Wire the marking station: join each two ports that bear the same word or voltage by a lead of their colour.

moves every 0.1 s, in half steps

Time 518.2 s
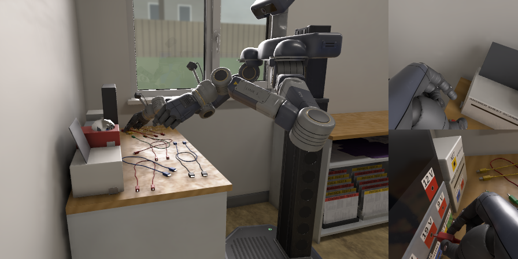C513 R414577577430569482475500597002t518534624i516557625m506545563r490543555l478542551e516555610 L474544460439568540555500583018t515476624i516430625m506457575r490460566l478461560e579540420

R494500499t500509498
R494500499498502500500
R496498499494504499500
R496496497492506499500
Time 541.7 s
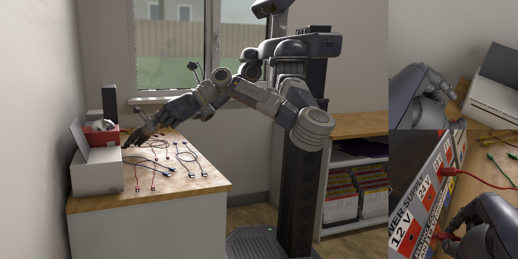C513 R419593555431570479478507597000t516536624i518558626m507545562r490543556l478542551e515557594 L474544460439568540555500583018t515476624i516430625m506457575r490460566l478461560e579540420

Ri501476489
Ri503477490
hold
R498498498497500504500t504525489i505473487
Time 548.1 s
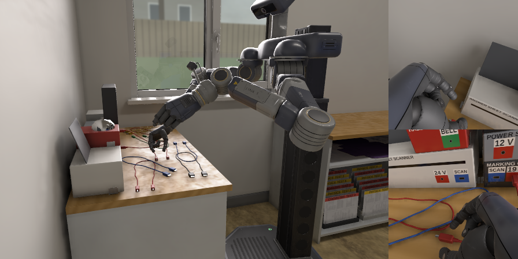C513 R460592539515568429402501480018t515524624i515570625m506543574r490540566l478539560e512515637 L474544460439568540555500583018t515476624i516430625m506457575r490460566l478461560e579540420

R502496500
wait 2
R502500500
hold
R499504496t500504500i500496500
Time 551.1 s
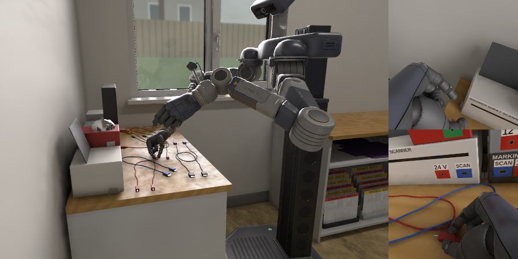C513 R457597535515568428402500479000t515536624i516558625m506544564r490541557l479541552e509520632 L474544460439568540555500583018t515476624i516430625m506457575r490460566l478461560e579540420

R493450507500518500500t501511497i502488496r499501499
R491444509500528500500t501509497i502491497m500501499
R482444514500538500500r500501499e580630521
R473450519500548500500r500502499e566622487
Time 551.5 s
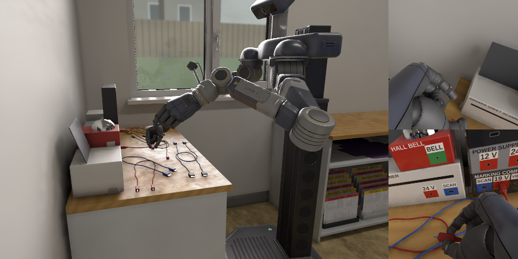C513 R453586537498568427400500503002t515535624i517558625m506545563r490542556l478542551e522539639 L474544460439568540555500583018t515476624i516430625m506457575r490460566l478461560e579540420

R471460518500552500500t501511496i501489496e547600464
R472470516500552500500t502513496i502487495e527576451
R474478515500550500500t502516495i502485494e509558445
R476482513502550500500t502518493i503483493e496542443
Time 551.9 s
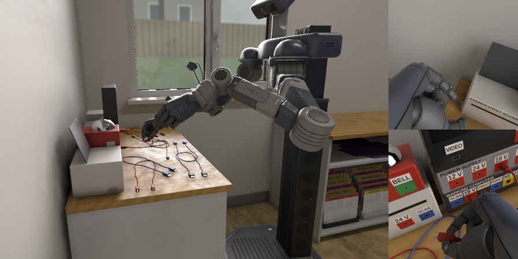C513 R446579542471568433409501541001t516535624i516558625m506545563r490543556l478542551e530557630 L474544460439568540555500583018t515476624i516430625m506457575r490460566l478461560e579540420

R476482511502550502500t502520492i503481492e483526443
R477482509500550502500t503522491i504479491e473512444
R475482509500548500500
R472482510500548500500
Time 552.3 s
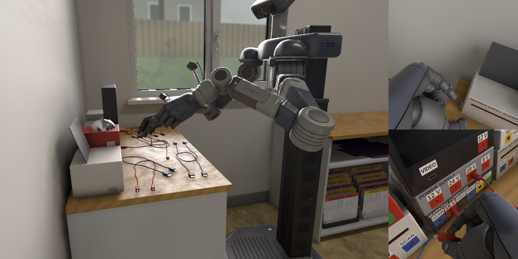C513 R439575545448568449430500571001t516536624i516558625m506545563r490543556l478542551e525560618 L474544460439568540555500583018t515476624i516430625m506457575r490460566l478461560e579540420

R474480511500550500500t502515495i503485495
R474478511500550500500t502513496i502488496e452476435
R472476510502550500500t502515495i503485494e450466435
R472476510502548500500t501509497i501490496e453464431
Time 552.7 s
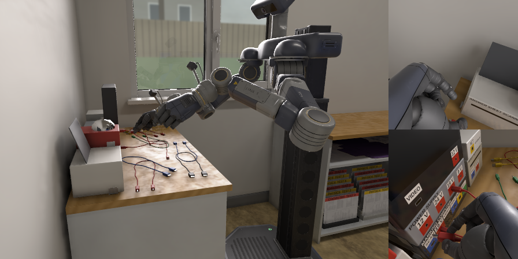C513 R432571548433568472461500592001t516536624i517558625m506545563r490543556l478542551e515556605 L474544460439568540555500583018t515476624i516430625m506457575r490460566l478461560e579540420

R471478508500548500500e460462426
R471496506500540500500e473468434
R474528500500524500500t502509497e488484452
R480544499e498498473
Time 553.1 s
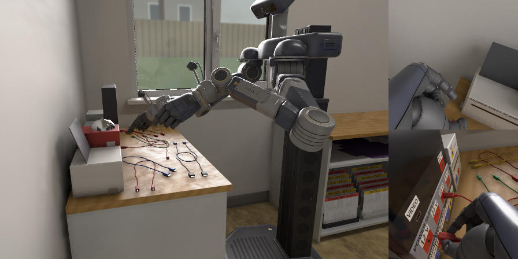C513 R425573549428568489485500599002t516535624i516558625m506545563r490543556l478542551e509550591 L474544460439568540555500583018t515476624i516430625m506457575r490460566l478461560e579540420

R490536501500502500500
R498520502t501510497
hold
R502500500
hold
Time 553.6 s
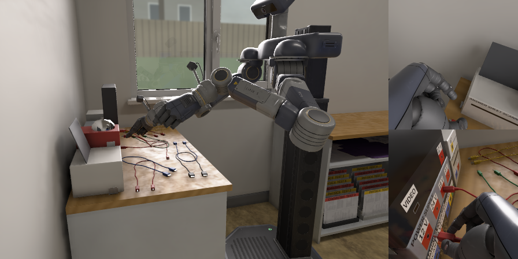C513 R424577549428568489485500599002t517535624i516558625m506545563r490543556l478542551e510550590 L474544460439568540555500583018t515476624i516430625m506457575r490460566l478461560e579540420

hold
R497498504500492500500
R494498503500486500500
R494498501500490500500
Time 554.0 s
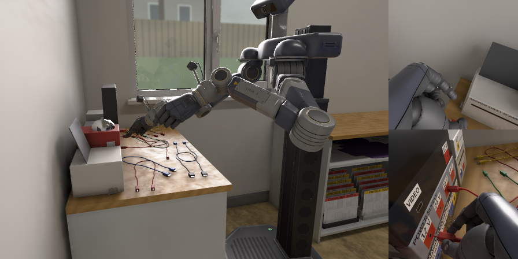C513 R423577549429569485479500598002t517535624i516558625m506545563r490543556l478542551e510551592 L474544460439568540555500583018t515476624i516430625m506457575r490460566l478461560e579540420

R494498499
R494498499500498500500
R494500501498500500500
R494500501496502499500
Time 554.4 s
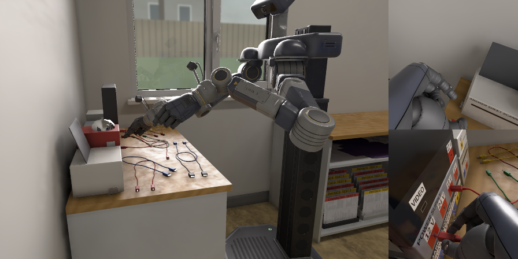C513 R422578548429569484479501598002t516535624i516558625m506545563r490543556l478542551e510550591 L474544460439568540555500583018t515476624i516430625m506457575r490460566l478461560e579540420

R494498499494504499500
R494496497492508499500
R492498497490510499500t502512496i502488496
R492498497492508499500t502514495i502486495
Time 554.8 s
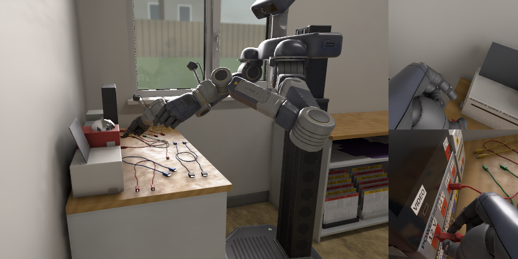C513 R421577548429569484485507599001t515536624i516558625m506545563r490543556l478542551e509549589 L474544460439568540555500583018t515476624i516430625m506457575r490460566l478461560e579540420

R492498497494504499500t503516494i503484494
R492498499t503518494i503481493
Rt504520493i504479492
Rt504521492i504478491
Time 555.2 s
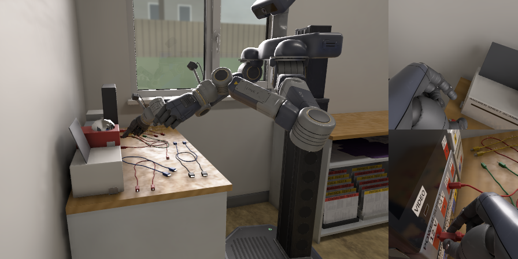C513 R420577547429569484486508599000t515538623i518559626m506545563r490543556l478542551e509549588 L474544460439568540555500583018t515476624i516430625m506457575r490460566l478461560e579540420

Rt505520492
Rt505518493i501476489
hold
Ri502477490
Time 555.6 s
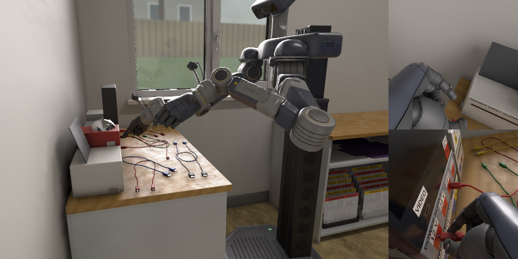C513 R420577547429569484486508599000t514537623i516559625m506545563r490543556l478542551e509548588 L474544460439568540555500583018t515476624i516430625m506457575r490460566l478461560e579540420

hold
R496500497499500504500t507523490i505473488
R497500494496504514500t508533483i505463479
R495500489493506525500t508534481i505462477
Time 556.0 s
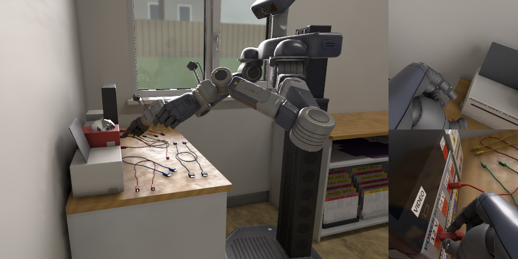C513 R420577547425564485488509599000t515538623i516559625m506545563r490543556l478542551e509549587 L474544460439568540555500583018t515476624i516430625m506457575r490460566l478461560e579540420

R493504495486502530500t509535481
R492506499482496530500i508462478
R491502493486502526500
R490498485493508521500t505535481
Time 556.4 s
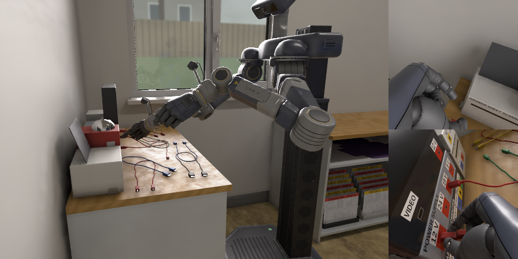C513 R419578547414547482489516598000t514539623i516560626m506545563r490543556l478542551e512554590 L474543460439568540555500583018t515476624i516430625m506457575r490460566l478461560e579540420

R487500488492504513500
R483500494491496505500e506508497
R481500491494496501500
R482500487498502502500
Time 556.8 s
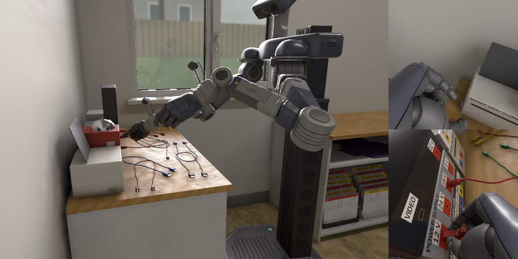C513 R419577546412544482490520597000t511543621i515563626m506545563r490543556l478542551e513555588 L474543460439568540555500583018t515476624i516430625m506457575r490460566l478461560e579540420

hold
R483500490
hold
Rt509528484i509456476
Rt509528485i509457477
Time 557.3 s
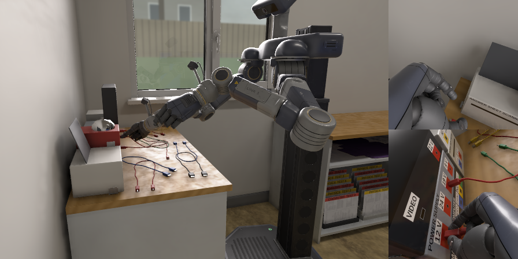C513 R418577546412544483491520598000t511544621i515564626m506545563r490543556l478542551e513555586 L474543460439568540555500583018t515476624i516430625m506457575r490460566l478461560e579540420

R492500497500498502500t507517492i506466485m500500502r500499502l500499501
R502500502500500502500t505496501i502488496m500498506r500498505l500499503e508508499
R502498502t504481503i500504499m500497508r500496507l501497506e510512497
R502494500t504480503i499507499m500499508r500498508l501498507e507508495
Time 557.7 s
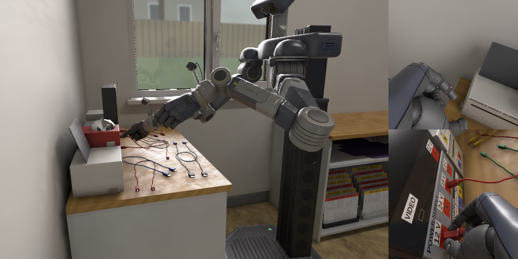C513 R418577546412544483491520598005t514534623i516564625m506543569r490540562l479539555e514556586 L473544460439568540555500583018t515476624i516430625m506457575r490460566l478461560e579540420

R510486499t502481502i499509500r500499506e506508501
R522476505500498500500t501488502m500501503r500501505
R539466513500496500500t501495501i500501500m500500502r500500504
R556456518500490498500t500501500r500500501
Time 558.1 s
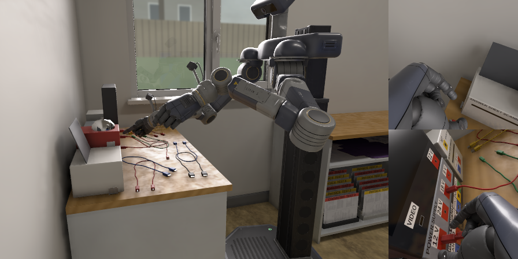C513 R425572547412544481489520597022t515520625i515571625m506543574r490540568l479539559e516559589 L474544460439568540555500583018t515476624i516430625m506457575r490460566l478461560e579540420

R568454517505472497500t500503500r500500499
R576456516507456495500e550538575
R580458517509450495500e556534576
R579458515509448495500r500500499e560530567
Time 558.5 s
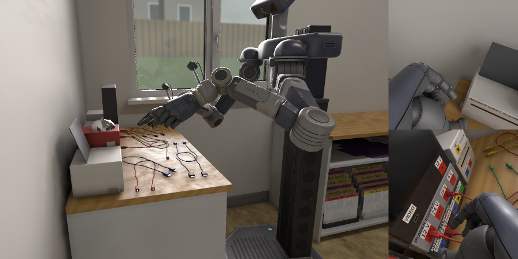C513 R441562550424549457459516590019t515523625i515571625m506543574r490540567l479539559e527567604 L474544460439568540555500583018t515476624i516430625m506457575r490460566l478461560e579540420

R577460512508448497500e563526557
R577460510510448499500e562522551
R577460510510448501500e556514546
R577460510510448501500e550506545
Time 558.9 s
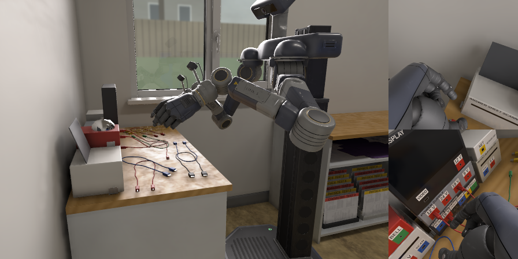C513 R459554551446553435428510569019t515523625i515571625m506543574r490540566l479539559e540572616 L474544460439568540555500583018t515476624i516430625m506457575r490460566l478461560e579540420

R575460510510448499500e538496546
R575460510512448500500e526488548
R575460510512448500500e517478553
R576460508510448499500e508470558
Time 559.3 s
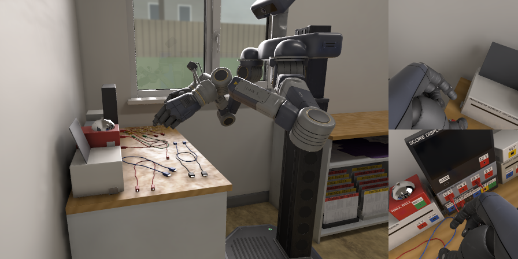C513 R476545553473559424407506537019t515523625i515571625m506543574r490540566l479539559e547570626 L474544460439568540555500583018t515476624i516430625m506457575r490460566l478461560e579540420

R574460508510448499500
R574460508510448501500
R574460508510448503500
R572460508510450503500
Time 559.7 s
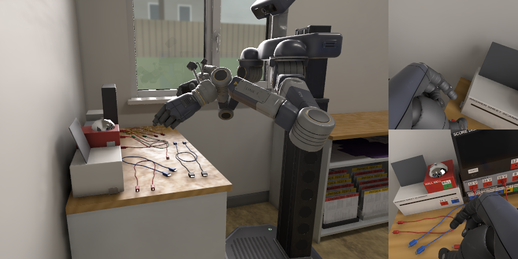C513 R494537554502565424400502500019t515523625i515571625m506543574r490540566l479539559e548563637 L474544460439568540555500583018t515476624i516430625m506457575r490460566l478461560e579540420

R562466506508456503500
R548474504506466503500
R532482504502478502500e498480516
R520488503502486500500e496486512
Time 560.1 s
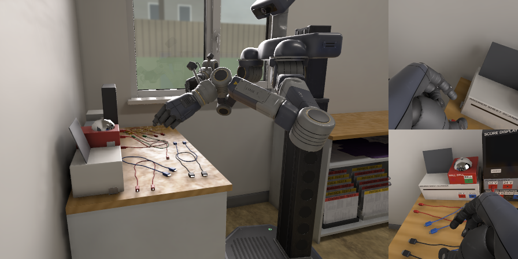C513 R503532555516568428402500478019t515523625i515571625m506543574r490540566l479539559e547557643 L474544460439568540555500583018t515476624i516430625m506457575r490460566l478461560e579540420

R510494501e495494503
R504498501500498500500e498500500
hold
hold
hold
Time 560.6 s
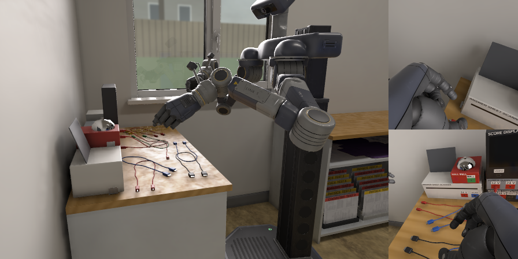C513 R504532555518568429403500476019t515523625i515571625m506543574r490540566l479539559e547557643 L474544460439568540555500583018t515476624i516430625m506457575r490460566l478461560e579540420

B502495494
B504487483
B507477470
B510468459
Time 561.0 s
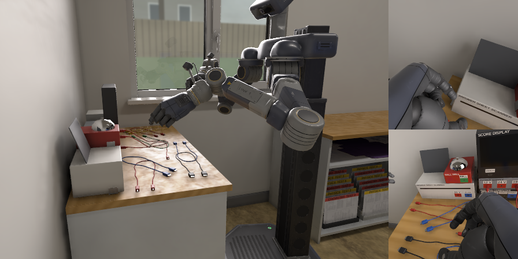C513 R503532563514568429402500481019t515523625i515571625m506543574r490540566l479539559e549557650 L468544470441568544559500580018t515476624i516430625m506457575r490460566l478461560e571540426

R499500510 B512459449
B513453441
B515448433
B515444428
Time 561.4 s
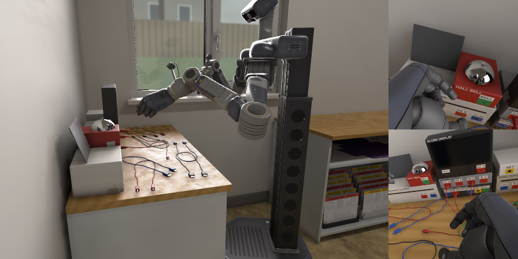C513 R500532600502568427400500498019t515523625i515571625m506543574r490540566l479539559e562557676 L450544514450568553573500569018t515476624i516430625m506457575r490460566l478461560e543540452

B516440425
B516439424
B516440424
B515443427
